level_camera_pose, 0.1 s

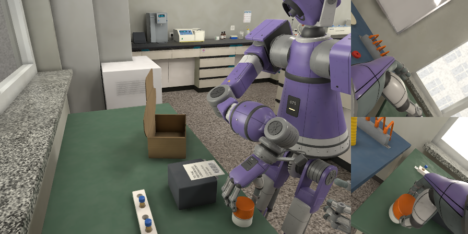R 187 499 555, 0 100 -1, -95 0 -32, 49, tips 16 16 124, 21 80 125, 5 79 125, -12 74 122. L 328 348 410, -78 -8 62, 62 0 78, 76, tips 15 -1 125, 21 -93 126, 4 -92 126, -13 -93 121. Base. Camera 1455, 0 39 92, 100 1 0
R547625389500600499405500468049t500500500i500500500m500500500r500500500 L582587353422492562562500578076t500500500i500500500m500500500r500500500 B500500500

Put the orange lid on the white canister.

R547625389500600500400500499034t502529493i499483497m501489497 L582587352422492562562500578076t500499500
